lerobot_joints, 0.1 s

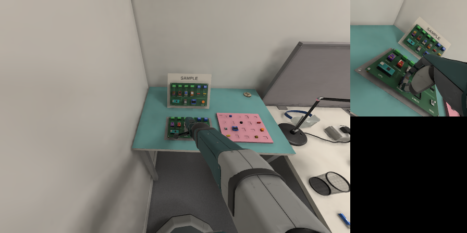R joints -89 26 103 8 10, 52 620 40, -10 12 -99, 16 98 10, 12, tips 15 27 125, 15 66 126, 7 44 65. Torso joints 477. Base. Head 83 49. Camera -51 250 605, 7 65 -76, 99 -11 0
{"j1.pos": -88.8, "j2.pos": 26.2, "j3.pos": 103.0, "j4.pos": 7.5, "j5.pos": 9.8, "grip.pos": 13, "thumb_x.pos": 15.0, "thumb_y.pos": 27.5, "thumb_z.pos": 124.7, "index_x.pos": 15.2, "index_y.pos": 65.9, "index_z.pos": 125.8, "middle_x.pos": 6.7, "middle_y.pos": 43.8, "middle_z.pos": 65.4, "t1.pos": 476.9, "forward.pos": 0.0, "left.pos": 0.0, "turn_left.pos": 0.0, "pan.pos": 83.4, "tilt.pos": 49.3}

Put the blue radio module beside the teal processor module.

{"j1.pos": -88.8, "j2.pos": 26.5, "j3.pos": 103.3, "j4.pos": 6.9, "j5.pos": 9.8, "grip.pos": 0, "thumb_x.pos": 15.2, "thumb_y.pos": 36.2, "thumb_z.pos": 123.0, "index_x.pos": 16.2, "index_y.pos": 58.5, "index_z.pos": 124.4, "middle_x.pos": 6.6, "middle_y.pos": 43.8, "middle_z.pos": 65.3, "t1.pos": 477.0, "forward.pos": -0.3, "left.pos": 0.0, "turn_left.pos": 0.0, "pan.pos": 83.5, "tilt.pos": 49.4}
